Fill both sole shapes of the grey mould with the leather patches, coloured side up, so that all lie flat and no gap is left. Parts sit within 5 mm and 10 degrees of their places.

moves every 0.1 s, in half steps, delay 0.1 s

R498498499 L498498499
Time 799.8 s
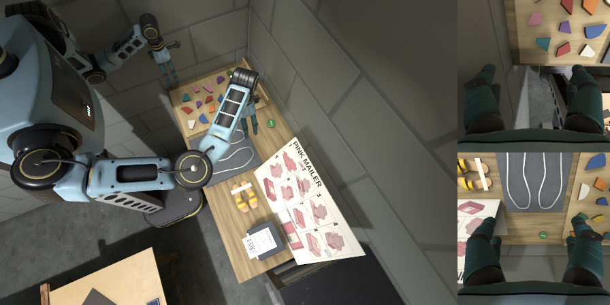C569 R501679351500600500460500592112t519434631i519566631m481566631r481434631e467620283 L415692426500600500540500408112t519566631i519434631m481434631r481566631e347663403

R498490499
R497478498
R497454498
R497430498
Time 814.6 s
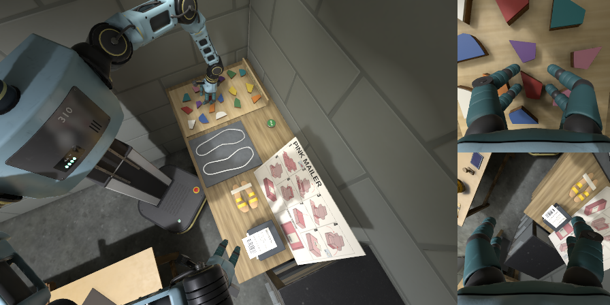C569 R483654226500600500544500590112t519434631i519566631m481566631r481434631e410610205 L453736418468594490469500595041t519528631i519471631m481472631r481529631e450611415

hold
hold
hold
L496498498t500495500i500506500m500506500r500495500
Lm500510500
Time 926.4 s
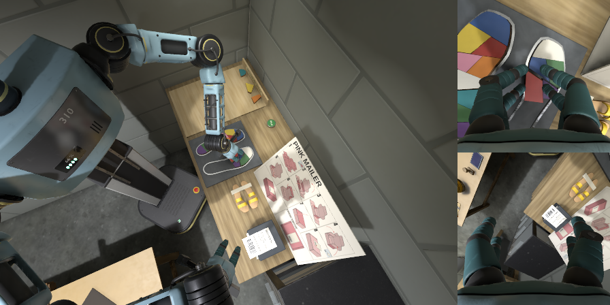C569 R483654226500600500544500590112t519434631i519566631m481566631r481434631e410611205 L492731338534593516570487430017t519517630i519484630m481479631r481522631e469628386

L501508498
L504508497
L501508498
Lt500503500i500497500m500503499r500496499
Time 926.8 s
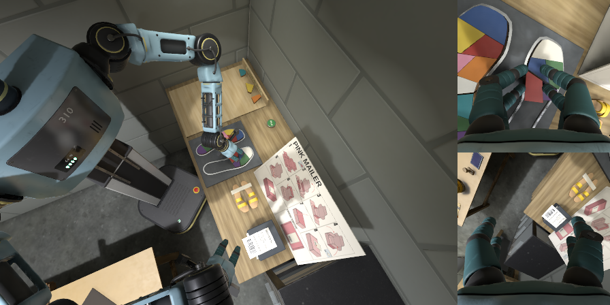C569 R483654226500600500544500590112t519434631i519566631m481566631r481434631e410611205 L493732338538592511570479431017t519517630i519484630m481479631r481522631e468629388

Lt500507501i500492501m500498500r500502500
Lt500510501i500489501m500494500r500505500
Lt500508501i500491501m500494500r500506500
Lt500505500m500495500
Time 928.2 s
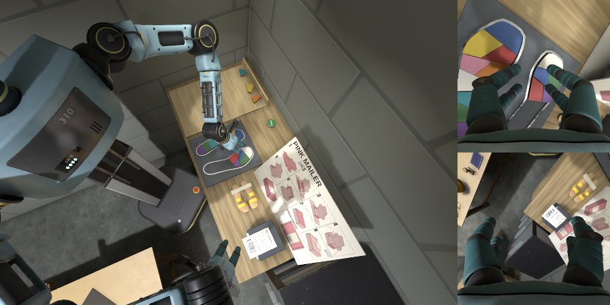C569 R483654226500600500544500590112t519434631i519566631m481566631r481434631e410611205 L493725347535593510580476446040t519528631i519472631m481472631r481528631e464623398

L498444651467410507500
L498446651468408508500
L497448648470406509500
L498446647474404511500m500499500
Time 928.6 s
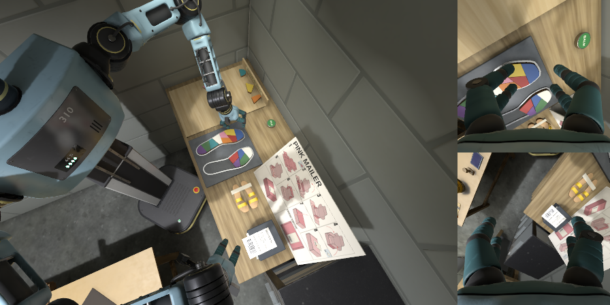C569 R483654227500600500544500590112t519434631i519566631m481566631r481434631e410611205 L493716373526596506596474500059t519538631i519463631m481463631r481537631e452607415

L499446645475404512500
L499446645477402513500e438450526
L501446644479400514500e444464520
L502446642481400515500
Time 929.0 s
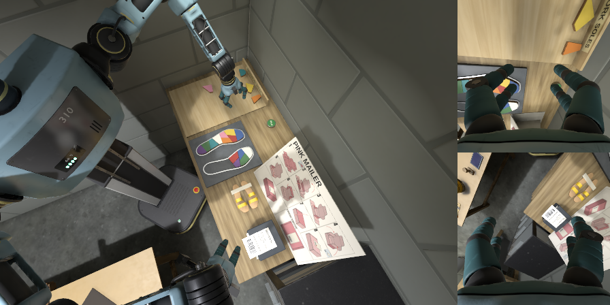C569 R483654227500600500544500590112t519434631i519566631m481566631r481434631e410611205 L493707400516599503580485558060t519538631i519462631m481462631r481537631e439594422

L503444641482398516500
L503444641487398516500
L509444639490396518500
L510446637492398519500
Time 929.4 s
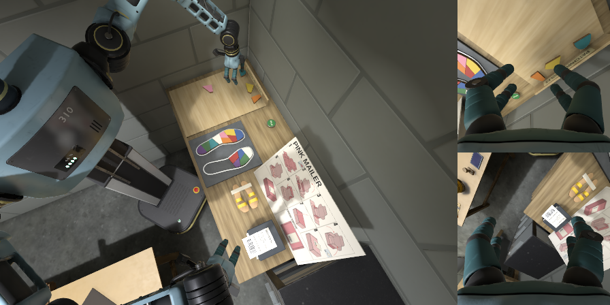C569 R483654227500600500544500590112t519434631i519566631m481566631r481434631e410611205 L493697425506600499530499595060t519538631i519462631m481462631r481538631e433591424

L513448632495402518500
L514452621498410517500
L512462600501426514500
L509472575502444513500
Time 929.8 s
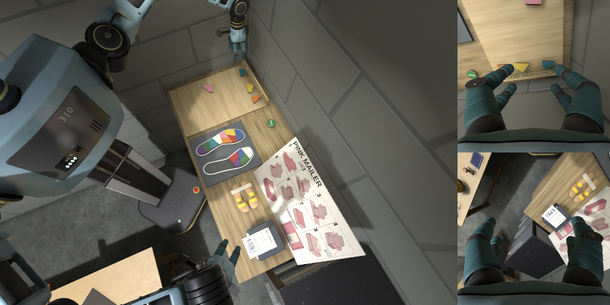C569 R483654227500600500544500590112t519434631i519566631m481566631r481434631e410611205 L496688450496600495470503595060t519538631i519462631m481462631r481538631e438595422

L505484546502466508500
L501494523503482504500
L498498508
hold
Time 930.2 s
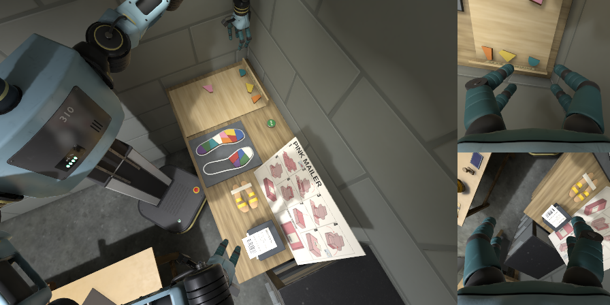C569 R483654227500600500544500590112t519434631i519566631m481566631r481434631e410611205 L497684460491599494446501584060t519538631i519462631m481462631r481538631e446600419

hold
hold
hold
hold
hold
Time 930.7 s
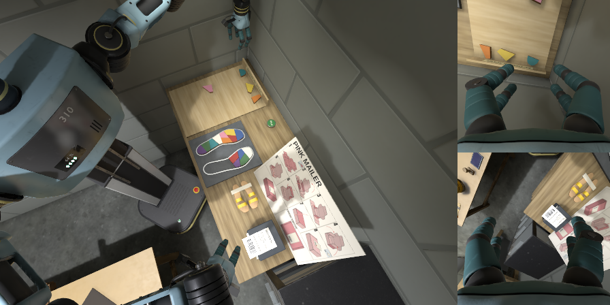C569 R483654227500600500544500590112t519434631i519566631m481566631r481434631e410611205 L497685460491599494445500584060t519538631i519462631m481462631r481538631e446601419

L496498495
hold
hold
hold
hold
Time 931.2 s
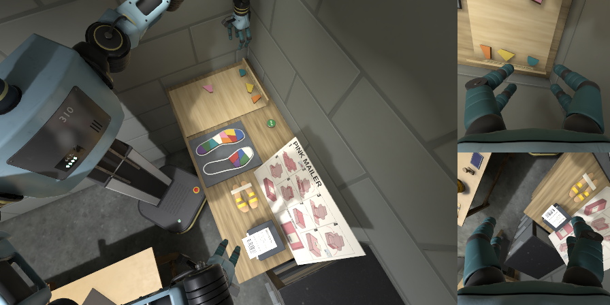C569 R483654227500600500544500590112t519434631i519566631m481566631r481434631e410611205 L497685460492599495445500584060t519538631i519462631m481462631r481538631e446600419

R496506498 L496504498
R496516498e503516504 L496514498e506522497
R496530498e503532504 L496528498e504536497
R496542500e503544504 L496540498e504548497
R497554501e501548503 L496552498e510554494
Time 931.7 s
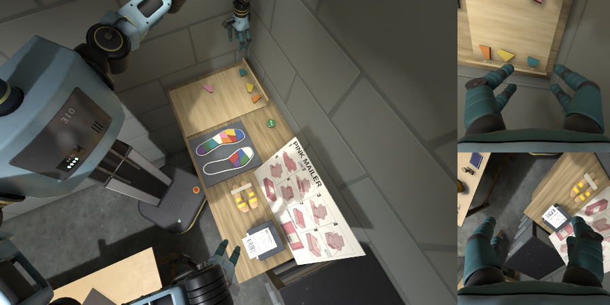C569 R483657226500600500544500590112t519434631i519566631m481566631r481434631e410613205 L497687460491599494445500584060t519538631i519462631m481462631r481538631e446603419

R497554501e501546503 L496552498e510552494
R496548498e504544502 L496546498e507548495
R496540498e504542502 L496538498e504546497
R496542498e504544502 L496540498e506548497
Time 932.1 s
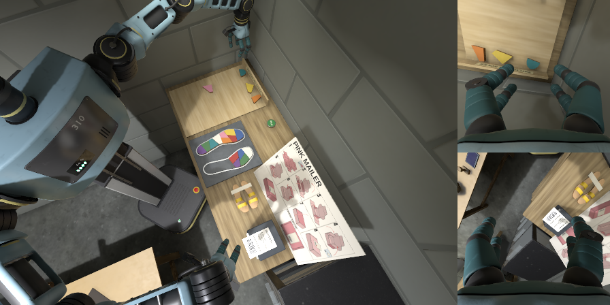C569 R483666227500600500544500590112t519434631i519566631m481566631r481434631e410621205 L497697460491599494445500584060t519538631i519462631m481462631r481538631e447612418

R496542500e504544502 L496542498e506548497
R496544500e504544502 L496542498e506548497
R498542499e504544502 L496542498e504546497
R498542499e504544502 L496540498e503546499
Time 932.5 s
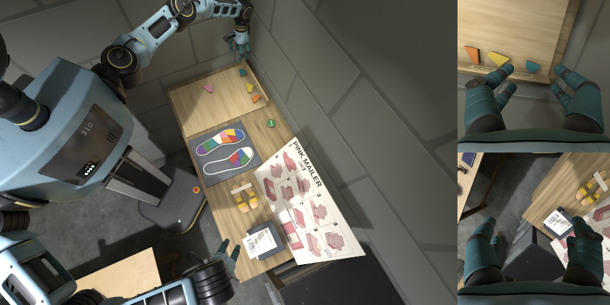C569 R483674227500600500544500590112t519434631i519566631m481566631r481434631e410629205 L497704460491599494445500584060t519538631i519462631m481462631r481538631e447620418

R496542498e504544502 L496540498e503546499
R496542500e504544502 L496540498e503546499
R496544498e504544502 L496542498e504548497
R496544498e504546502 L496544498e504550497
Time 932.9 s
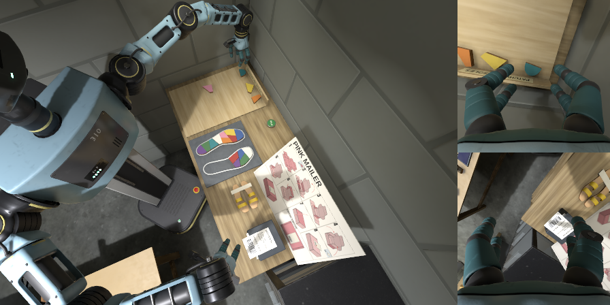C569 R483682227500600500544500590112t519434631i519566631m481566631r481434631e410637205 L497712460491599494445500584060t519538631i519462631m481462631r481538631e447627418

R498544499e504546502 L496544498e504550497
R497546501e504546502 L496544498e504550497
R497546501e504546502 L496544498e504550497
R496546500e502548501 L496544498e504550497
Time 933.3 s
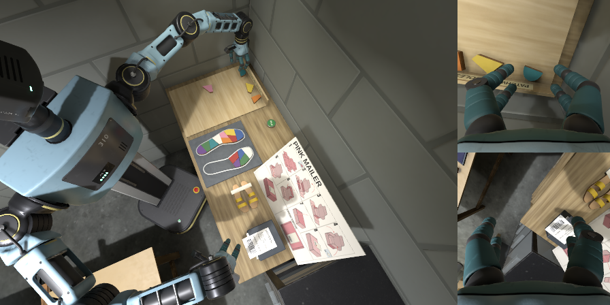C569 R483690226500600500544500590112t519434631i519566631m481566631r481434631e410645205 L497721460491599494445500584060t519538631i519462631m481462631r481538631e447636418

R496542498e502546501 L496542498e503548499
R496534498e504542502 L496532498e497544501
R496522498e504530502 L496520498e497532501
hold
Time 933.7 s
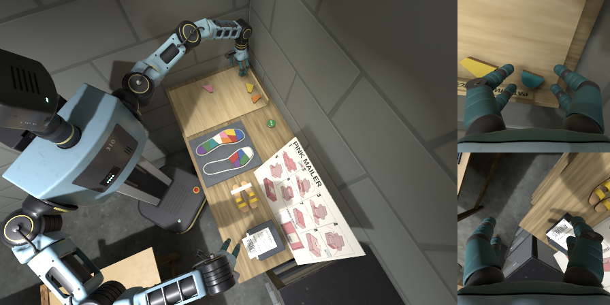C569 R483698226500600500544500590112t519434631i519566631m481566631r481434631e410654205 L497728460491599494445500584060t519538631i519462631m481462631r481538631e447644418

hold
hold
hold
L496508498
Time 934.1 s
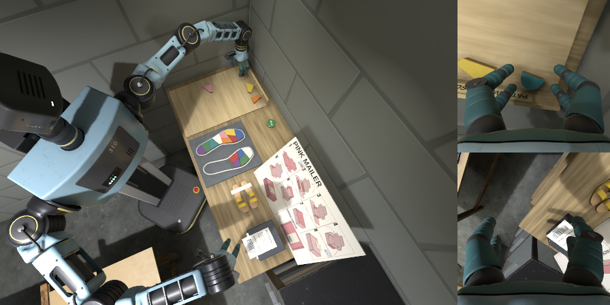C569 R483699226500600500544500590112t519434631i519566631m481566631r481434631e410655205 L497729460491599494445500584060t519538631i519462631m481462631r481538631e446645419

L496518498
L499528497500498500500
L499530497t500495500i500505500m500505500r500495500
L496526498
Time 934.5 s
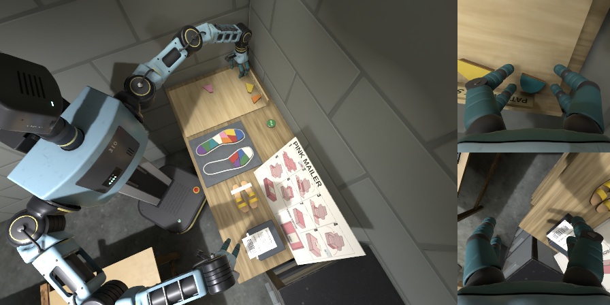C569 R483699226500600500544500590112t519434631i519566631m481566631r481434631e410655205 L497733460491599494445500583060t519538631i519462631m481462631r481538631e448647418

L496518498t500495500i500505500m500505500
Lt500495500i500505500m500505500r500495500
L496502498t500495500i500505500m500505500r500495500
Lt500498500i500501500m500501500r500499500
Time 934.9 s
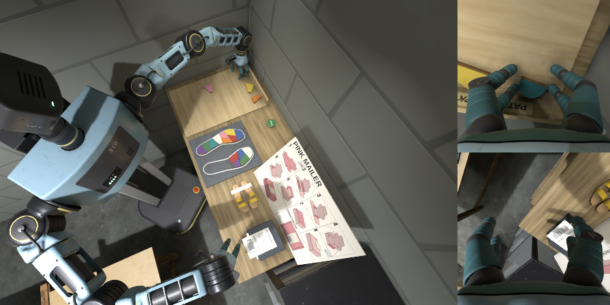C569 R483699226500600500544500590112t519434631i519566631m481566631r481434631e410655205 L497736460491599494445500583048t519532631i519468631m481467631r481532631e450649416

Lt500498500i500504500m500505499r500495499
hold
R497498501 Lt500497500i500505500m500507499r500493499
R497490501e504490502 L496488498i500504499e503496499
R498472499e504474502 L496472498e503478499
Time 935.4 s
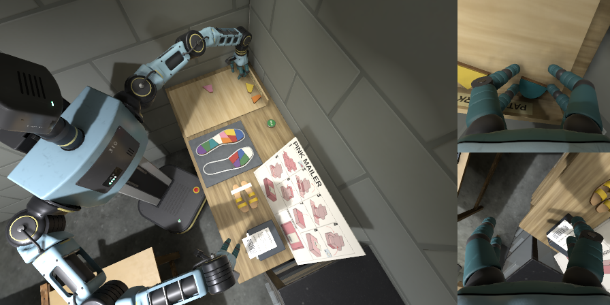C569 R483699226500600500544500590112t519434631i519566631m481566631r481434631e410655205 L497737460491599494445500583041t519529631i519472631m481468631r481531631e450650416

R496454498e504458502 L496452498e500460500
R496442498e504448502 L496440498t500501500i500498501m500504500r500496500e499448502
R496438498e504444502 L496436498m500505500e496446503
R498446499e504448502 L496444498r500495500e500450500
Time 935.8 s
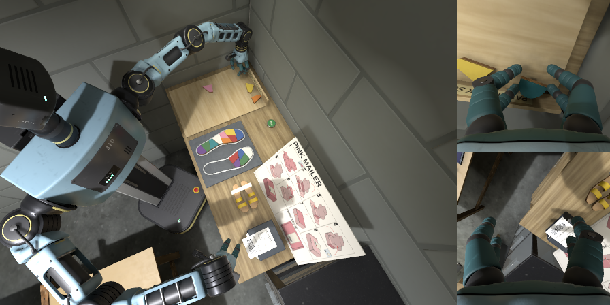C569 R483692227500600500544500590112t519434631i519566631m481566631r481434631e410649205 L497730460491599494445500583037t519527631i519474630m481468631r481531631e450643416

R497458501e503454504 L497456496m500506499r500494499e507460495
R497476501e501468503 L497474496m500507499e511474492
Lr500493499
R496498498 Lm500508499r500492499
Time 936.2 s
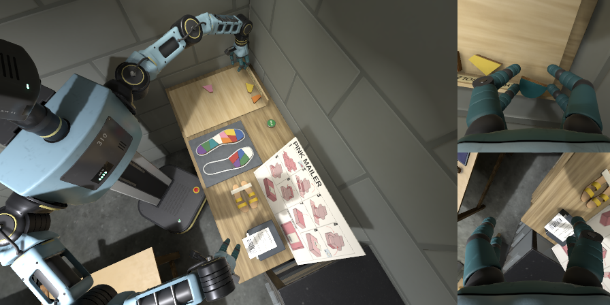C569 R483684227500600500544500590112t519434631i519566631m481566631r481434631e410641205 L497722460491599494445500583040t519528631i519472631m481469631r481531632e450635416

hold
Lm500509499r500491499
Lm500510499r500491498
L496496498500502500500r500490498
L498494483500510500500m500511498
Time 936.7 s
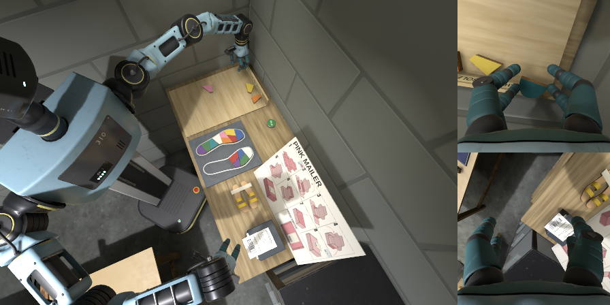C569 R483684227500600500544500590112t519434631i519566631m481566631r481434631e410640205 L497722460491599494445500583040t519528631i519472631m481469632r481531632e450635416

L499494463499522497500r500489498
L502494426498546495500m500512498
L504494393498570492500r500488498
L503496365496588491500m500513497
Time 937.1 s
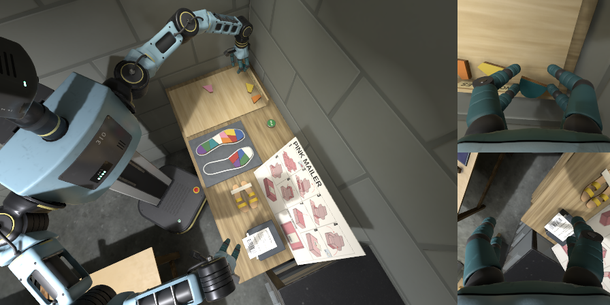C569 R483684227500600500544500590112t519434631i519566631m481566631r481434631e410640205 L498721454491600495456501590040t519528631i519472631m481469632r481531631e446630419

L502498353497598489500r500487497
L496502348496600491500m500514497
L492502348498600492500r500486497
L484504348498600495500m500514497
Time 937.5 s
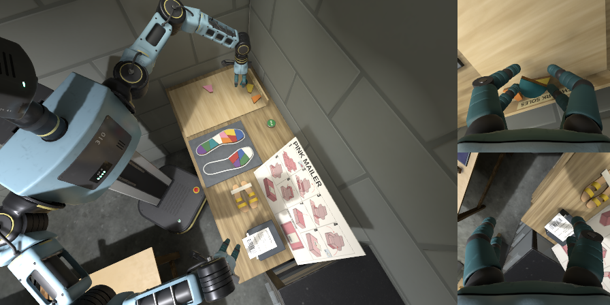C569 R483684226500600500544500590112t519434631i519566631m481566631r481434631e410640205 L498721430495600498511502599040t519528631i519472631m481469632r481531631e437624423

L477504349498600495500m500515497r500485497
L473506349500600496500
L469506347501598494500m500516496r500484496
L464506348502596496500
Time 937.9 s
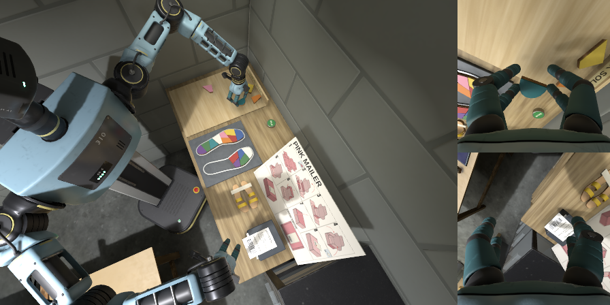C569 R483684227500600500544500590112t519434631i519566631m481566631r481434631e410640205 L496722403498600501567501574040t519528631i519472631m481469632r481531631e437623423

L458504350502596496500r500483496
L453506352504594497500m500517496
L449506352504592497500r500482496
L443506353505590498500
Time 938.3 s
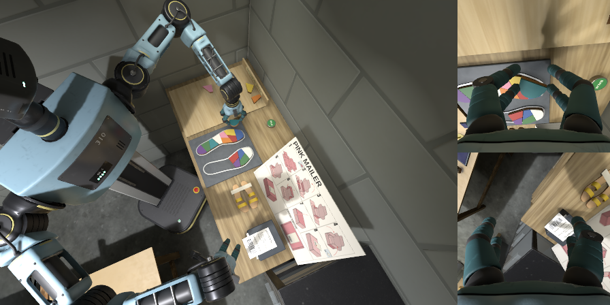C569 R483684227500600500544500590112t519434631i519566631m481566631r481434631e410640205 L489723377502600503597497524040t519528631i519472631m481470631r481531631e443626420

L440506354505588498500m500518495
L435508356505586498500r500481495
L430508357507584499500m500519495e581564426
L428510365506578501500r500480495e578566410
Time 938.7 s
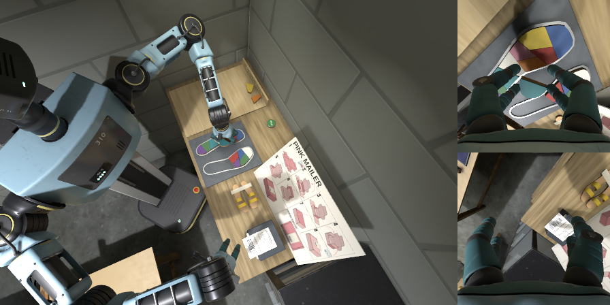C569 R483684227500600500544500590112t519434631i519566631m481566631r481434631e410640205 L479725351505600505595497469040t519528631i519472631m481470631r481531631e454636413

L433510377507572499500e571562402
L442516402504556500500m500520495r500479495
L455518428504540500500
L472518460502524501500
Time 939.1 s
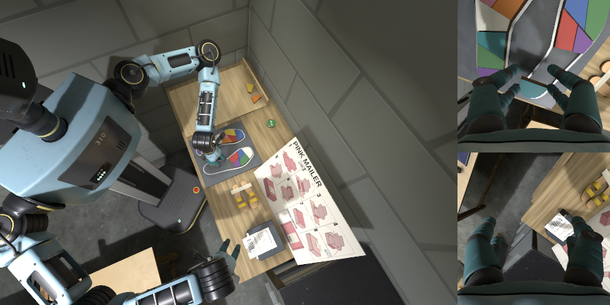C569 R483684226500600500544500590112t519434631i519566631m481566631r481434631e410640205 L468727328508599507572499431040t519528631i519472631m481470631r481531631e467647397

L487514482m500521494r500478494
L496508495
L497504501m500522494r500477494
hold
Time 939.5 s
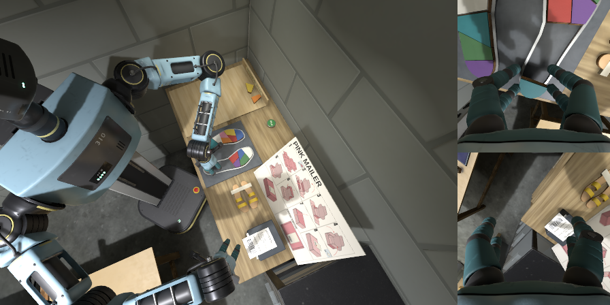C569 R483684226500600500544500590112t519434631i519566631m481566631r481434631e410640205 L464730323508599507564500423040t519528631i519472631m481470631r481531631e469651391

Lr500476494
Lm500523494r500476493
hold
Lr500475493
Lm500524493
hold
Lr500474492
L499500502m500525493
Lr500473492
hold
Lm500526492
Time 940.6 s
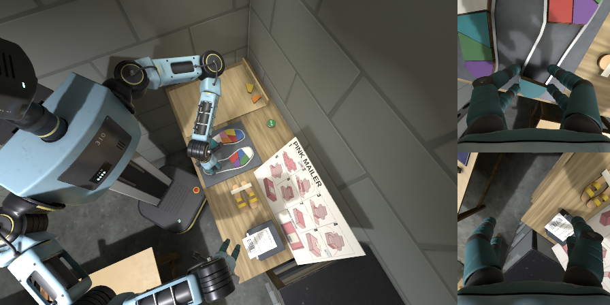C569 R483684226500600500544500590112t519434631i519566631m481566631r481434631e410640205 L464731324508599507564500424040t519528631i519472631m481470631r481530631e469651392

Lr500472491
hold
Lm500527492
L500502500r500471491
L500508500m500528492
L500514500
L497514501m500528491
L497512501m500529491r500470490
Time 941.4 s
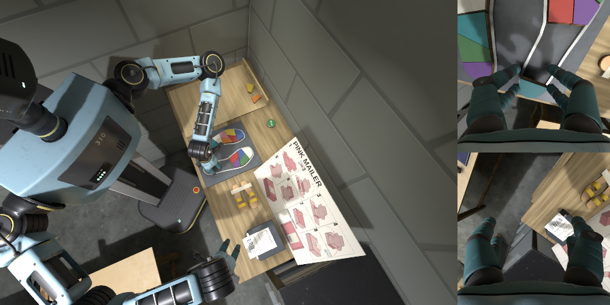C569 R483684226500600500544500590112t519434631i519566631m481566631r481434631e410640205 L465732323508599507564500424040t519528631i519472631m481470631r481530631e469652391

L497510501
L498510499
L498508499t500509500i500491500m500521494r500478493
Lm500520494r500480494
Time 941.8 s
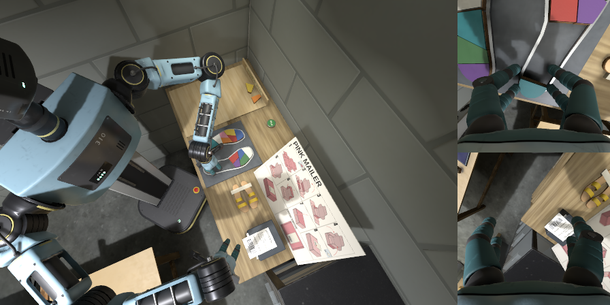C569 R483684226500600500544500590112t519434631i519566631m481566631r481434631e410640205 L465734324508599507564500424040t519528631i519472631m481470631r481530631e469653391

Lm500519494r500481494
Lm500517495r500482495
Lm500516495r500483495
Lm500515496r500485496
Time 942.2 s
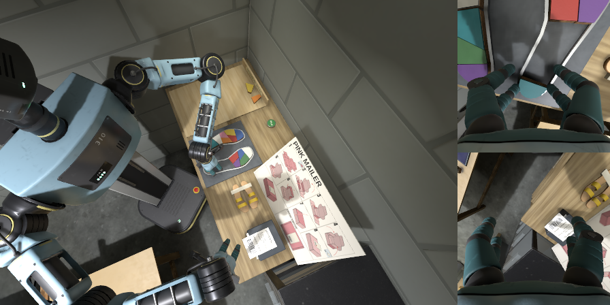C569 R483684226500600500544500590112t519434631i519566631m481566631r481434631e410640205 L465735324508599507564500424057t519537631i519464631m481469631r481530631e469653391

Lm500514496r500486496
Lm500513497r500487496
Lm500512497r500489497
Lm500511498r500490497
Lm500510498r500491498
Lm500509498r500492498
Lm500507499r500493499
Lm500506499r500494499
Lm500505500r500495500
Lm500504500r500496500
Lm500503500r500497500
Lm500502500r500498500
Lm500501500r500499500
Lm500500499r500500501
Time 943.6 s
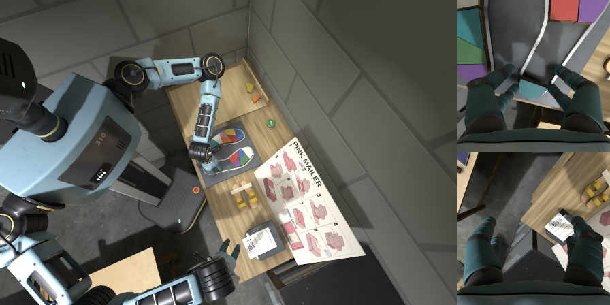C569 R483684226500600500544500590112t519434631i519566631m481566631r481434631e410640205 L465735324508599507564500424058t519537631i519464631m481468631r481532631e469653391

Lm500499500r500501500
Lm500498500r500501500
L497500501500498500500t500502500i500498500m500496501r500504500
Lm500495500r500505500
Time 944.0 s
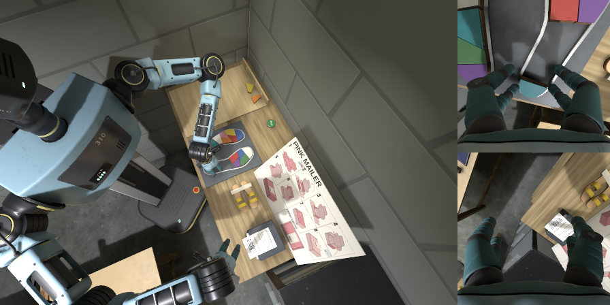C569 R483684226500600500544500590112t519434631i519566631m481566631r481434631e410640205 L465735323508599507564500424058t519537631i519463631m481467631r481533631e469653391

L498500499m500495500r500505500
hold
hold
hold
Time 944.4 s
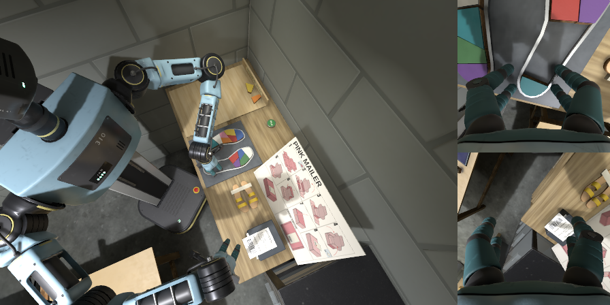C569 R483684226500600500544500590112t519434631i519566631m481566631r481434631e410640205 L465735323508599507565500424061t519539631i519462631m481462631r481538631e469653391

L499480502
L504462509500496500500
L525450541498478499500
L547452578496456500500i500499500r500501500
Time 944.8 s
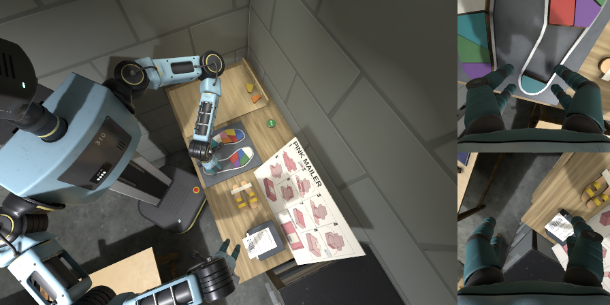C569 R483684226500600500544500590112t519434631i519566631m481566631r481434631e410640205 L465731324508599507566500425061t519539631i519462631m481462631r481538631e469652392

L566462609495438502500
L574472624495430502500
L573480630495426502500
L569486633497422501500
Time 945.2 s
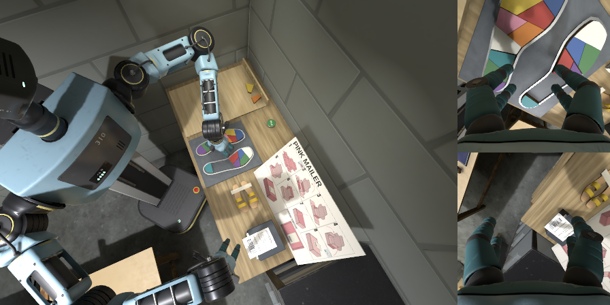C569 R483684227500600500544500590112t519434631i519566631m481566631r481434631e410640205 L477725343504600505589499454061t519539631i519461631m481462631r481539631e461641407

L565490636497420501500
L562492638497420501500
L557492638499420502500
L552494640499418502500
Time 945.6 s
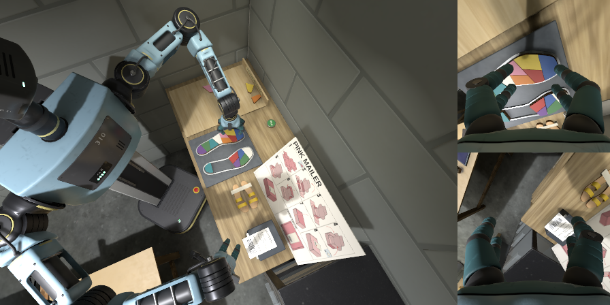C569 R483684226500600500544500590112t519434631i519566631m481566631r481434631e410640205 L489723368501600504600499502062t519539631i519461631m481462631r481539631e449631417

L549496640501416503500
L544498642501416503500
L539500642503414504500e486498508
L535502642504414502500
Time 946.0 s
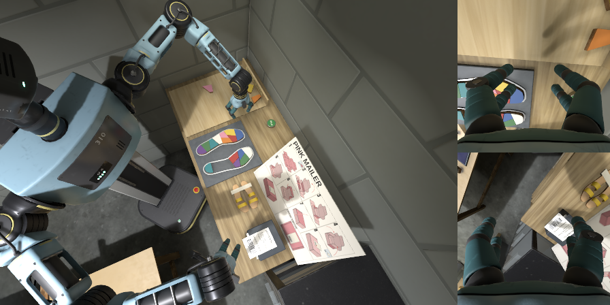C569 R483684227500600500544500590112t519434631i519566631m481566631r481434631e410640205 L498723393496600503586502552062t519539631i519461631m481462631r481539631e443626420

L531504644505414503500
L525506643505414503500
L520510636504418505500
L515514624505426503500
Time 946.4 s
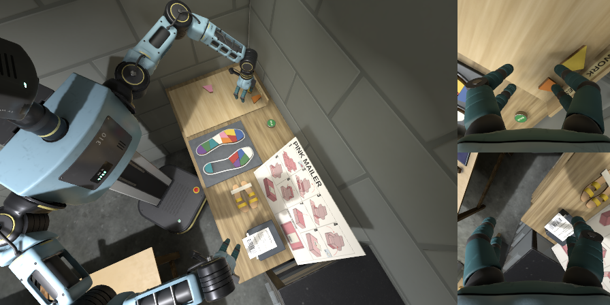C569 R483684227500600500544500590112t519434631i519566631m481566631r481434631e410641205 L504724419492600501547502588062t519539631i519461631m481462631r481539631e443627420

L511520597505442503500
L507524567506458501500
L502522535
L498516512504490500500
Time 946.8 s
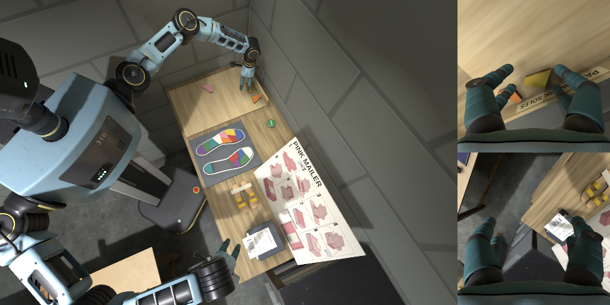C569 R483684227500600500544500590112t519434631i519566631m481566631r481434631e410641205 L506728435490599500514501599062t519539631i519461631m481462631r481539631e448632418

L496508503502498501500
L496504498
hold
hold
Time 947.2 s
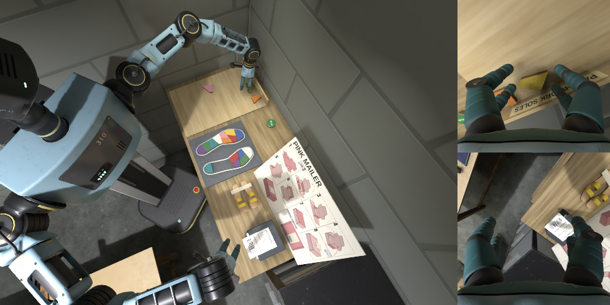C569 R483684226500600500544500590112t519434631i519566631m481566631r481434631e410641205 L506730436489599501512500599062t519539631i519461631m481462631r481539631e450633417

hold
hold
hold
L496496498
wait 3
L496506498
L497516496
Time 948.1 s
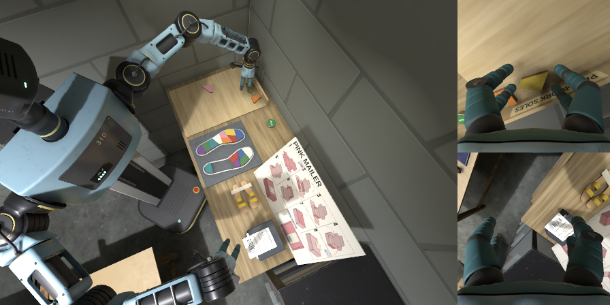C569 R483684227500600500544500590112t519434631i519566631m481566631r481434631e410641205 L506729436489599501512500599062t519539631i519461631m481462631r481539631e450633417

L497526496
L499530497t500495500i500505500m500505500r500495500
L498526499
L496518498t500495500m500505500r500495500
